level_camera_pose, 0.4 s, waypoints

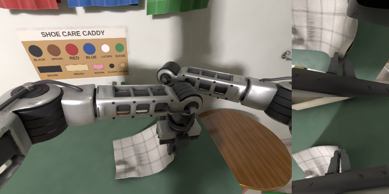R 66 408 381, -2 100 0, 98 2 18, 6. L 87 409 259, -2 100 0, 98 2 17, 12. Base. Head -10 37. Camera 1264, 0 60 80, 100 0 0
R517602345498600500598502518006 L522602315498600500598502517012 B500500500 E500500

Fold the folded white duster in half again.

R517589345495600500600505508006 L519589314494600500599506508010
